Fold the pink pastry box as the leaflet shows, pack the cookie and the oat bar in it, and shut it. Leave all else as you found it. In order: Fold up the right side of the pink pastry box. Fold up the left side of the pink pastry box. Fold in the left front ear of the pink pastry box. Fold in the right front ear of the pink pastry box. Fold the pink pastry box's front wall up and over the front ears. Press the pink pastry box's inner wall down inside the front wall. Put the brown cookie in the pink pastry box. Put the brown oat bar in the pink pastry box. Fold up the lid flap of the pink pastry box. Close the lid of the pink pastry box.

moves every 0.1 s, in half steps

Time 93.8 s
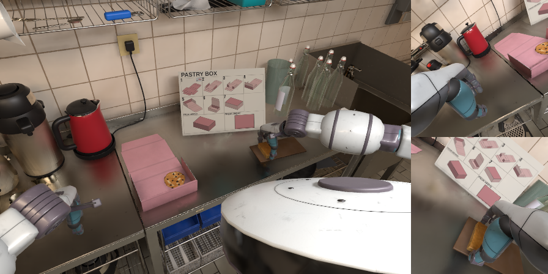C540 R573689461500600501469499595054t522508653i521611655m509554593e678615375 L411666352500600500547500412037t521471653i529413654m506413654e377604222

Rt500502500i500498500
Rt500505500i500494500m500500497
Ri501492500m500499496
Rt500507500i501492500m500500496
Rm500500496
Rm500500496
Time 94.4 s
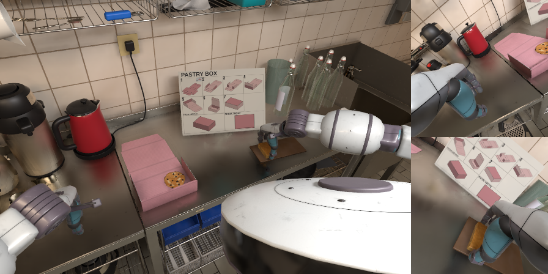C540 R573689461500600501469499595052t522509653i522608654m509554587e678615375 L411666352500600500547500412037t521471653i529413654m506413654e377604222

Rm500500496
hold
R500496500m500500497
R500488500
R500478500m500501497
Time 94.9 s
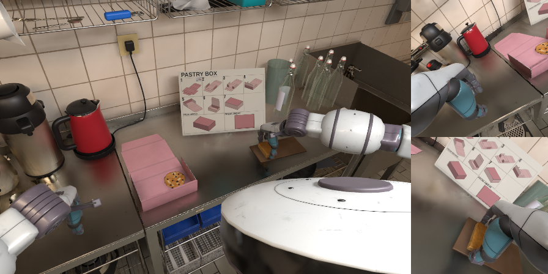C540 R573688461500600501469499595051t521509653i522608654m509554582e678615375 L411666352500600500547500412037t521471653i529413654m506413654e377604222

R496470498
R473466488
R446462475
R417464463500502500500e460490541
R400470455e447490552
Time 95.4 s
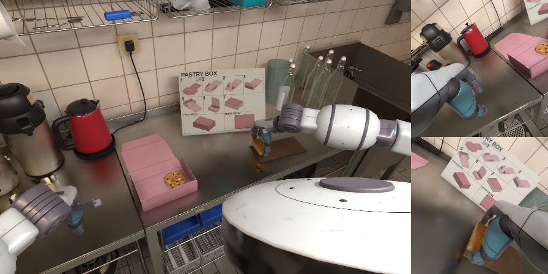C540 R561680456499600501470499595052t521509653i522608654m509555581e675614379 L411666352500600500547500412037t521471653i529413654m506413654e377604222

R392480450500502500500e439496557
R390490448500502500500e430502560
R390496448500502500500e424500562
R390500448500502500500e414500563
R390502446500502500500e410502560
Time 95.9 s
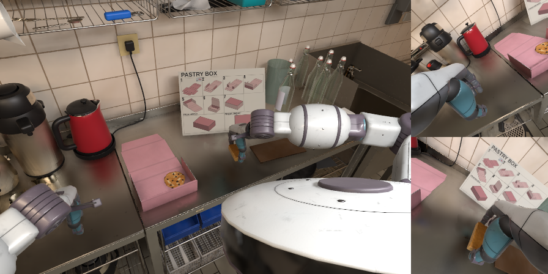C540 R533678443500600501472499596052t521509653i522608654m509555581e657613394 L411666352500600500547500412037t521471653i529413654m506413654e377604222

R390502446500504500500e407504558
R390500446500504500500e399506555
R390494448500506500500e391504553
R390486448500508500500e383496550
R392478450500512500500e374492545
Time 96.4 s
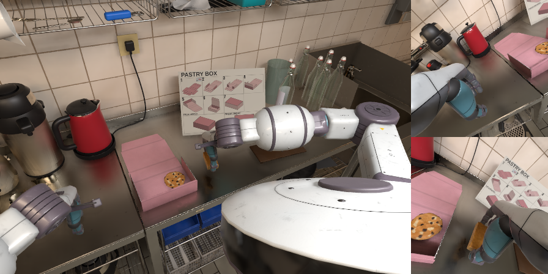C540 R506676430499600500477500597052t521509653i522608654m509555581e631614407 L411666352500600500547500412037t521471653i529413654m506413654e377604222

R390478452500512500500e372492539
R388484454500510500500e369496531
R388490454500506500500e368498522
R388490454500506500500e368498516
R388490452502506500500e371498511
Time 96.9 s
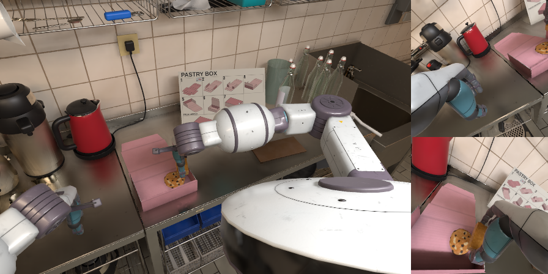C540 R478673418500600500485500599052t521509653i522608654m509555581e599613415 L411666352500600499547499412037t521471653i529413654m506413654e377604222

R388486452502506500500e369496503
R388484452502504500500e372494495
R394492454500504500500e377498487
R417520465500504500500e407512488
R446548479e439526489
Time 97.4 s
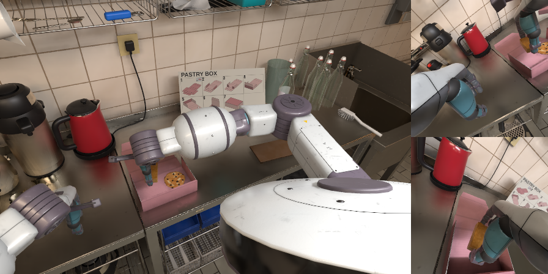C540 R453673407500600500489500599052t521509653i522608654m509555581e568613413 L411666352500600500547500412037t521471653i529413654m506413654e377604222

R477572492e472540494
R494570497502500502500e488538495
R502562500e500534498
R502544500e500526498
R500522500e502512500
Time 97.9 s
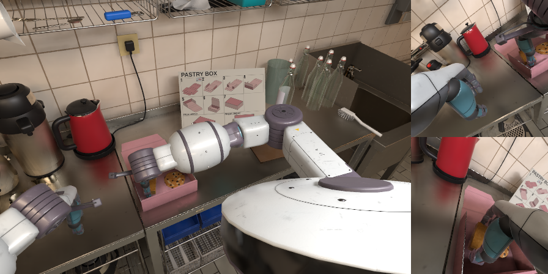C540 R451688407500600501489499599052t521509653i522608654m509555581e564621412 L411666352500600500547500412037t521471653i529413654m506413654e377604222

hold
hold
hold
hold
R500502500
R500506500
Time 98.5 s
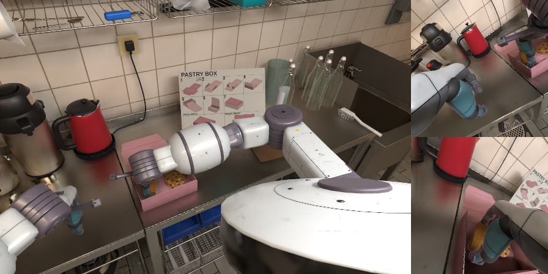C540 R451689407500600501489499599052t521509653i522608654m509555581e564622412 L411666352500600500547500412037t521471653i529413654m506413654e377604222

R500512500
R500512500
R500512498
R500512498
R500514498
